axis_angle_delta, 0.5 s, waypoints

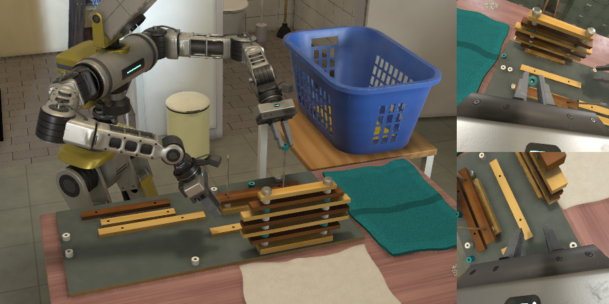R 540 -271 117, 45 27 -85, 50 -86 0, 40. L 623 -10 208, 55 -46 -70, -64 -77 0, 18. Base. Camera 1239 -1577 1112, -40 78 -49, 89 46 1

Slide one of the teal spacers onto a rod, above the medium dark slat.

left position: 0.0 0.0 -7.6; rotation: 0.00 0.02 1.00 0.7; gripper: 1.2
